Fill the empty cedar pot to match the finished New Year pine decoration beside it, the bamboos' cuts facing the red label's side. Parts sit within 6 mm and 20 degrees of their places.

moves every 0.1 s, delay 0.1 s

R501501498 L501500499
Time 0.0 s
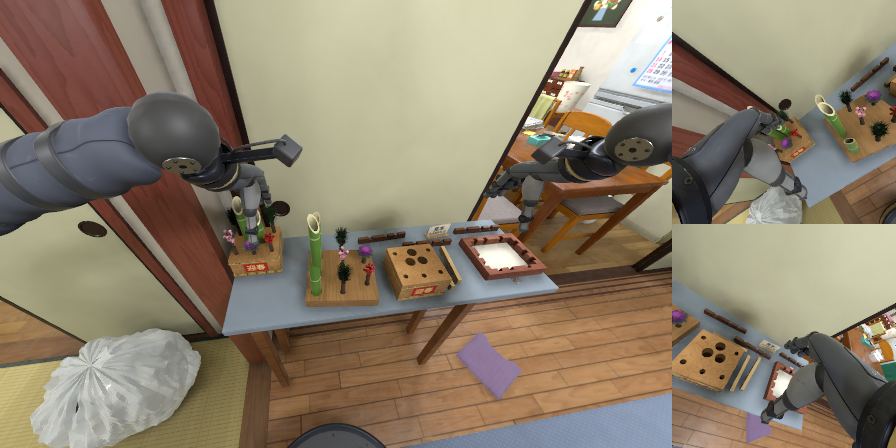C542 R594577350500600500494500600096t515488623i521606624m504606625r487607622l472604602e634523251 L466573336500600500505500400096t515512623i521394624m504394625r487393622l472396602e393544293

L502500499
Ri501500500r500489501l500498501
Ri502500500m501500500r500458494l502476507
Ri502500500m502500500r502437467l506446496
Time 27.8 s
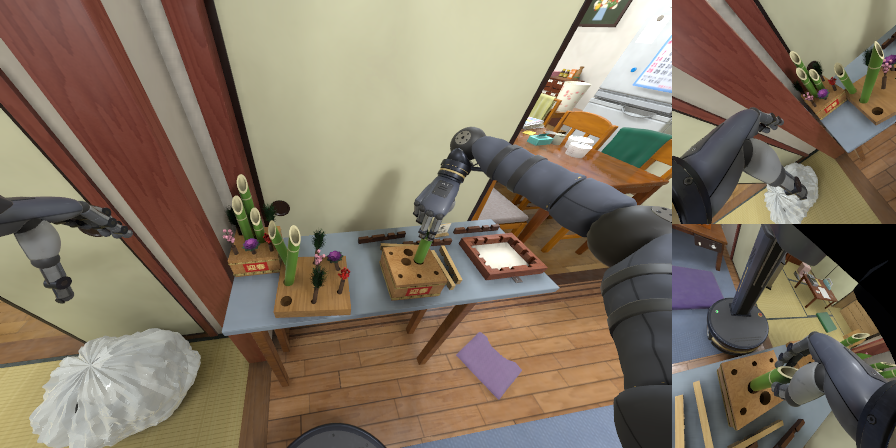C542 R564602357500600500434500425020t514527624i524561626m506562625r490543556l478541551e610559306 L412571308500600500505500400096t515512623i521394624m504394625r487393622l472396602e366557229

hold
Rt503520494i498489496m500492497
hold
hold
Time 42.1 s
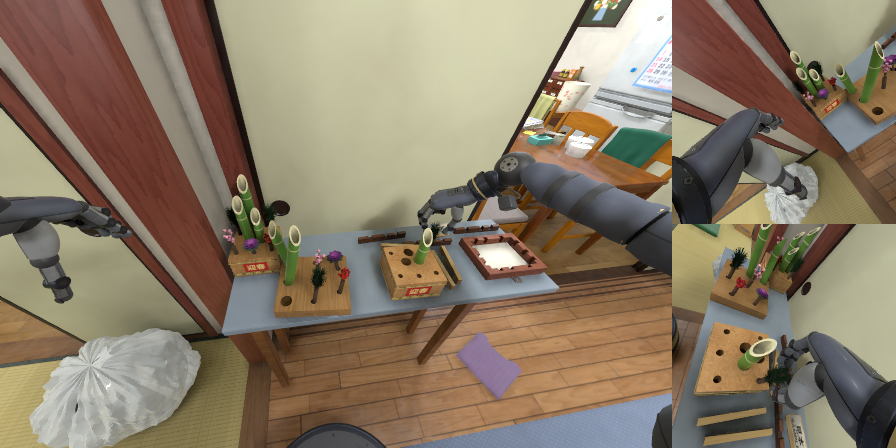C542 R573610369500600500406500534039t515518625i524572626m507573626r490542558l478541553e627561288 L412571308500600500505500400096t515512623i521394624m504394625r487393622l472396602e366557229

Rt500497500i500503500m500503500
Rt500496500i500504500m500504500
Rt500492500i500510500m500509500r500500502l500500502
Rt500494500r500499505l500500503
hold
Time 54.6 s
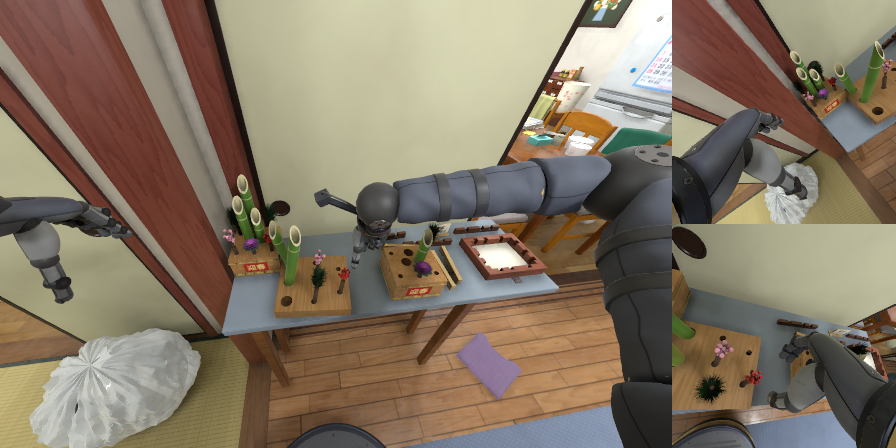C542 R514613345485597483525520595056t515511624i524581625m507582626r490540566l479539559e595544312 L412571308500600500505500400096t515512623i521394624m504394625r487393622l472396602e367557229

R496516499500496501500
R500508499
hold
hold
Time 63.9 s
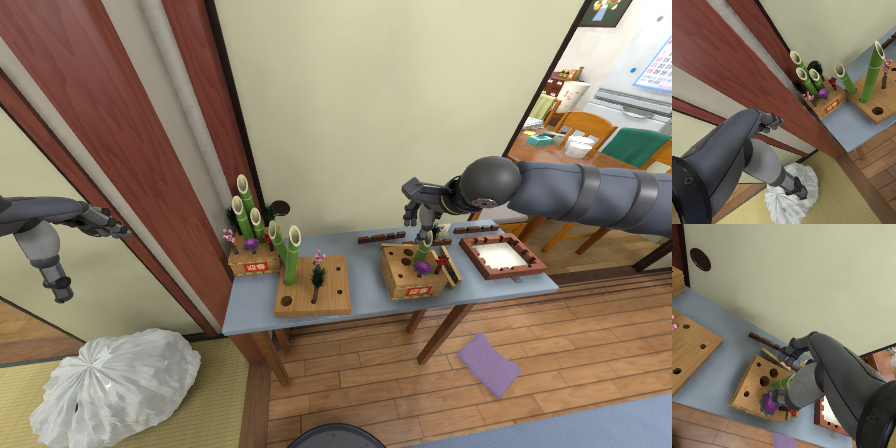C542 R543593351493600499485499599042t515518625i524575625m506575625r490540566l479540559e626541287 L412571308500600500505500400096t515512623i521394624m504394625r487393622l472396602e366557229

R443500504500473505500e465492537
R443505504499473505500e462497538
R444510504498473505500e458503539
R445514505498473505500e454509539
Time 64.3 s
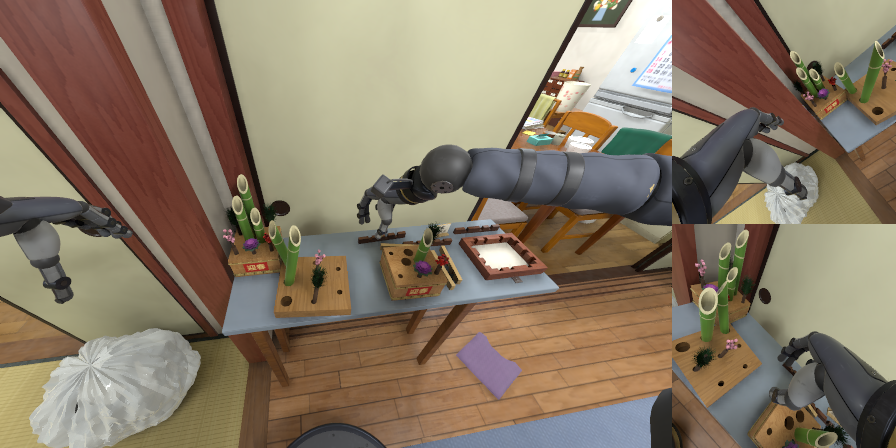C542 R518594352488599493447499585042t515518625i524575625m506575625r490540566l479540559e614540300 L412571308500600500505500400096t515512623i521394624m504394625r487393622l472396602e366557229

R447521505498474505500e451516538
R451528504499477504500
R463533502499482503500
R475534501499488502500
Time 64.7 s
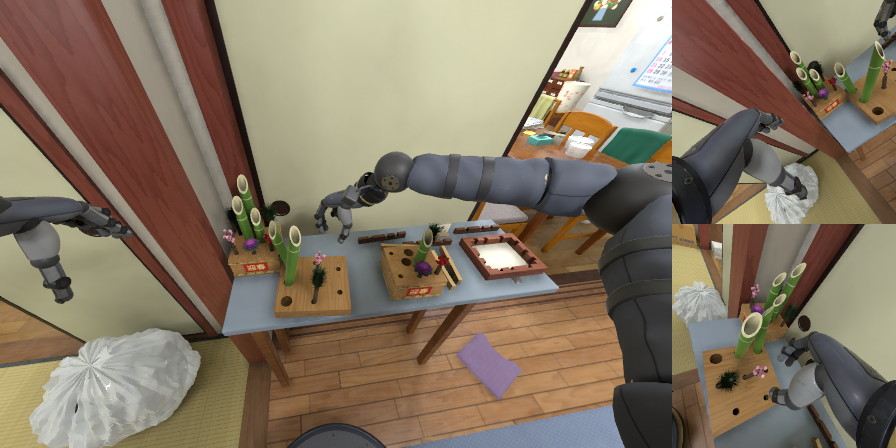C542 R498602354486598487423498564042t515518625i524575625m506575625r490540566l479540559e602546309 L412571308500600500505500400096t515512623i521394624m504394625r487393622l472396602e367557229

R489529500500494502500
R497520499500498501500
R501510499
hold
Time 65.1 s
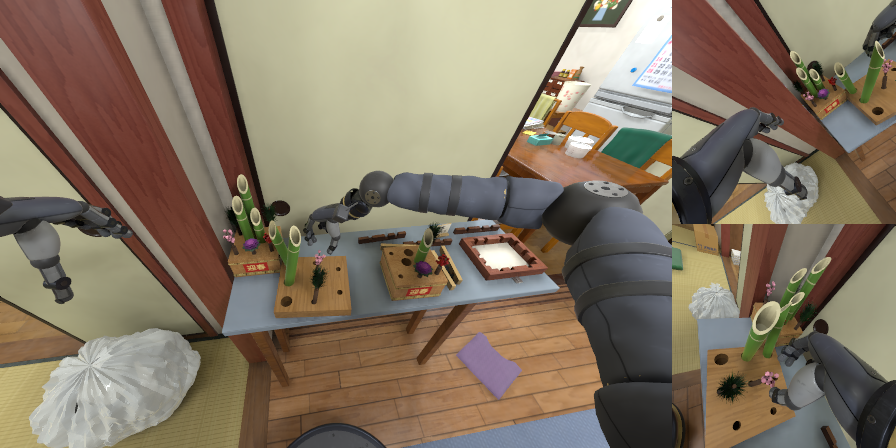C542 R493613354486598484418498557042t515518625i524575625m506575625r490540566l479540559e595555314 L412571308500600500505500400096t515512623i521394624m504394625r487393622l472396602e366557229

hold
hold
R500506498t500506500i500495500m500496500
R499512496501500500500
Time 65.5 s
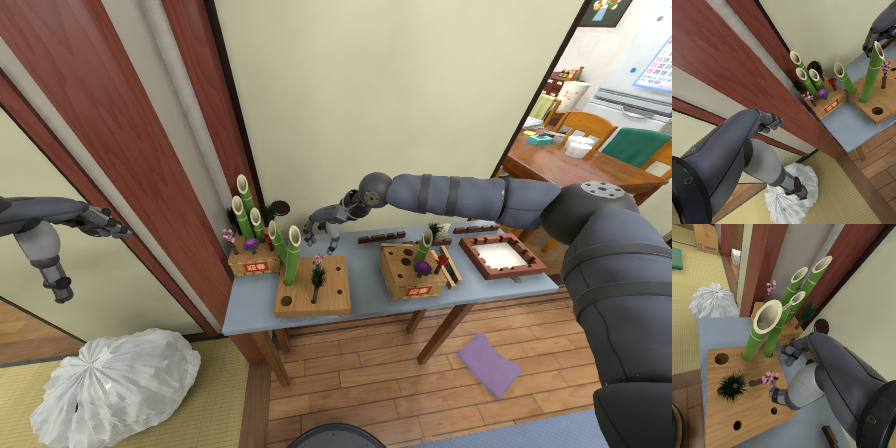C542 R493614355486598485418498557040t515519625i524574625m506574625r490540566l479540559e594556314 L412571308500600500505500400096t515512623i521394624m504394625r487393622l472396602e366557229

R499517496i500495500m500496500e486504506
R499519496t500505500i500495500m500496500e486505506
R499516496t500504500i500495500m500496500e485504506
R500511497t500505500i500495500m500496500
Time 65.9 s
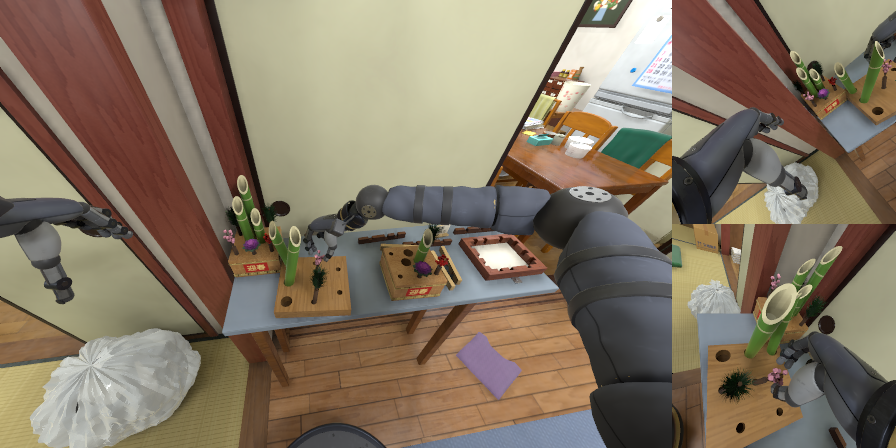C542 R492621353486598485418497557029t515525625i524568626m506569625r490540566l479540559e593558315 L412571308500600500505500400096t515512623i521394624m504394625r487393622l472396602e366557229

R501505498t500503499i499499500m500499500
Rt501507498i499498499m500498499r500500498l500500499
Rr500500497l500500497
Rt501507499i500496499m500496499
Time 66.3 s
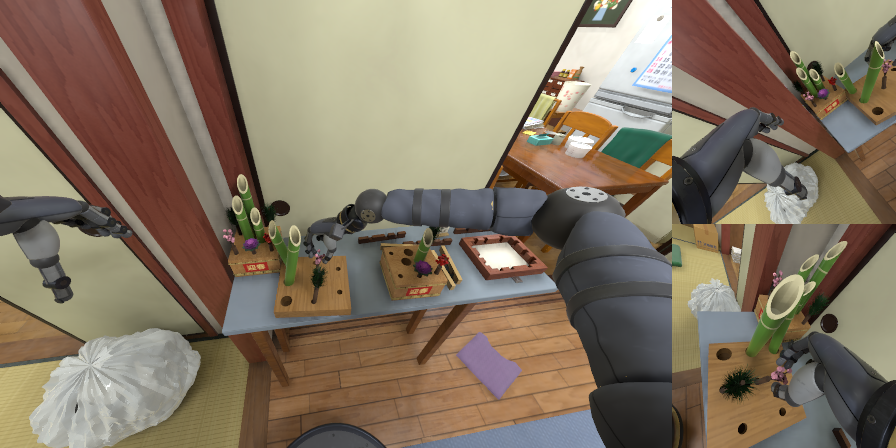C542 R491622353486598485418497557026t515527624i524567625m506569625r490540565l479540559e593558315 L412570308500600500505500400096t515512623i521394624m504394625r487393622l472396602e366557229

Rt500506499r500500497l500500498
Rr500500497l500500498
R502495500l500501498
R503488501
R504483501r500501498l500501498
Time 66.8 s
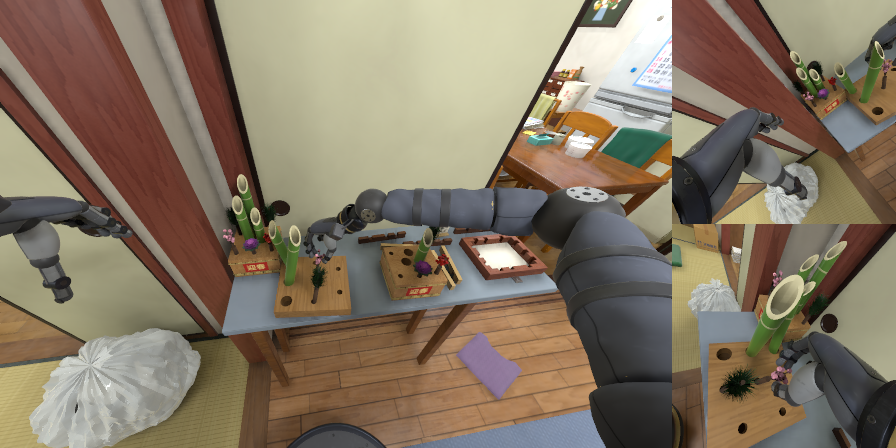C542 R492620353486598485418497557025t515527624i524566625m506567625r490540561l478540555e594557314 L412570308500600500505500400096t515512623i521394624m504394625r487393622l472396602e366557229

R504481501
R505481500
R508482499501501499500r499501499
R519480496501503499500
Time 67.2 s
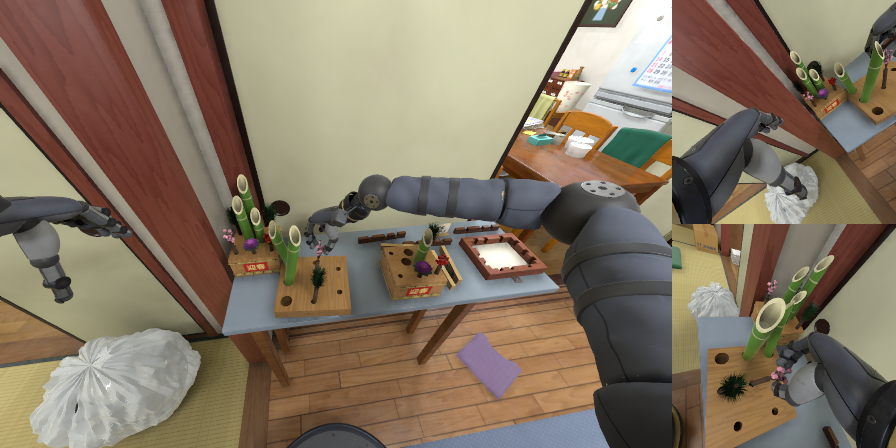C542 R493612354486598486418497557024t515527624i524566625m506567625r490541559l478541553e596553313 L412570308500600500505500400096t515512623i521394624m504394625r487393622l472396602e366557229

R533476494502504498500e516480490
R546477491503506497500e524479484
R553480490504507496500e528481479
R556484489504507495500
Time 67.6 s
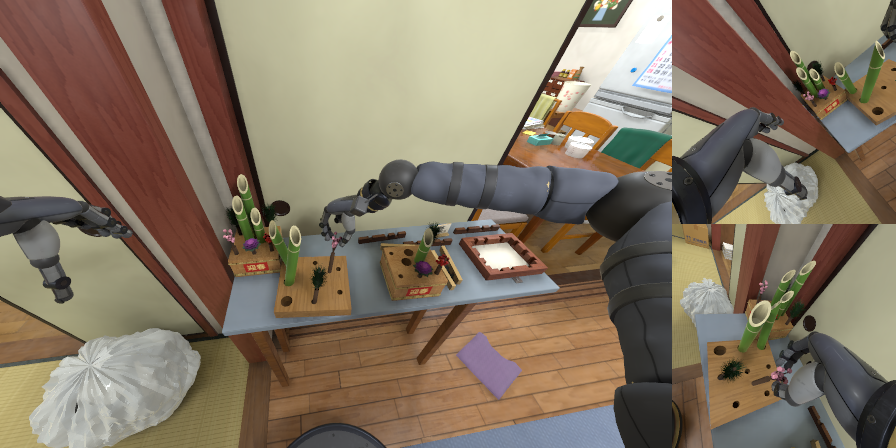C542 R508602352489599490423498563024t515527624i524566625m506567625r490541558l478541553e611546304 L412571308500600500505500400096t515512623i521394624m504394625r487393622l472396602e367557229

R557488489503507495500
R557491490503508495500
R556494491503508495500
R552499491503507496500e520499474
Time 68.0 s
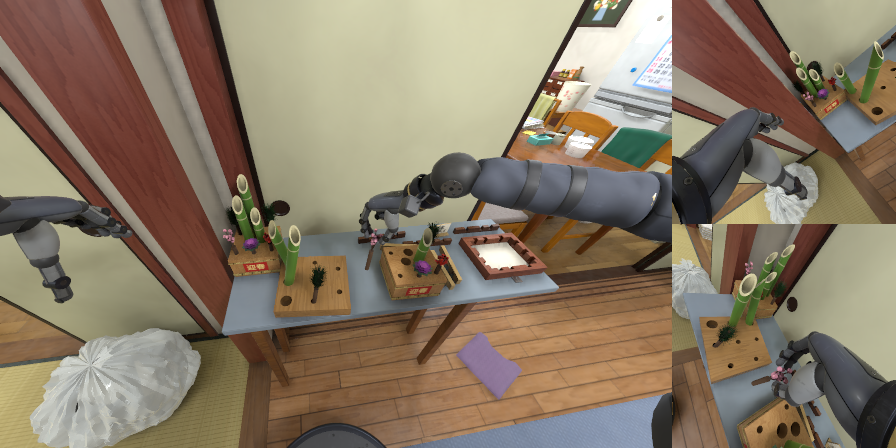C542 R532596348495600497431499572024t515527624i524565625m506567625r490541558l478541553e626546288 L411570309500600500505500400096t515512623i521394624m504394625r487393622l472396602e366557229

R544504492502505496500
R527508495501503497500
R511511498
R503510500
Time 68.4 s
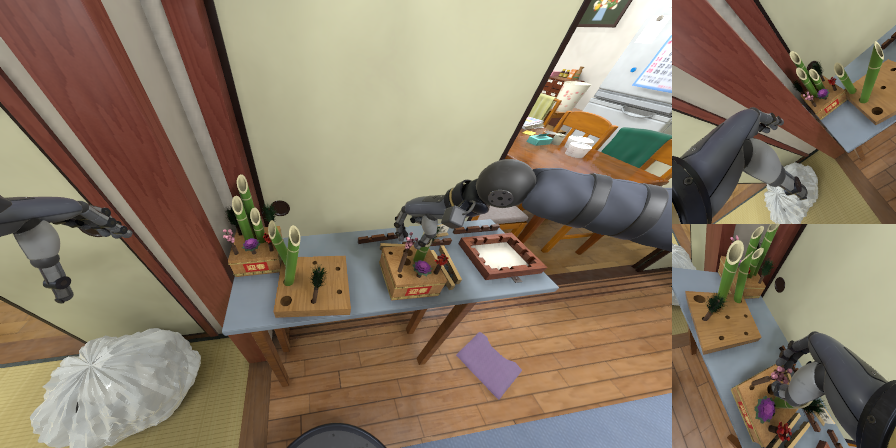C542 R547598345500600500435500576024t515528624i524565625m506567625r490541558l478541553e632548279 L411571309500600500505500400096t515512623i521394624m504394625r487393622l472396602e366557229

R502507499
R502504499
hold
hold
